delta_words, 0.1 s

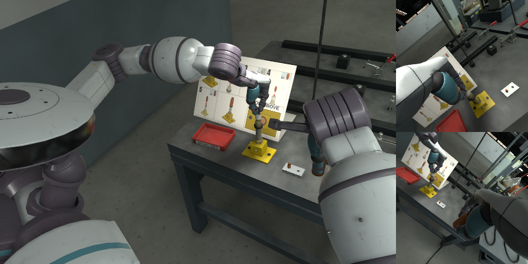R 212 549 496, 0 100 0, 46 0 89, 19, tips 22 38 153, 30 81 155, 6 75 154. L 115 632 841, 0 100 -2, -71 -1 -70, 0, tips 20 -46 153, 25 -70 155, 9 -56 78. Camera 849, -9 64 76, 99 14 0

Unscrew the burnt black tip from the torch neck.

R right 0 tipaway 0 close 15t501512497i499489497m500498499 L near 2 tipaway 1 ccw 25 tipleft 1t503491498i501510497m500500500
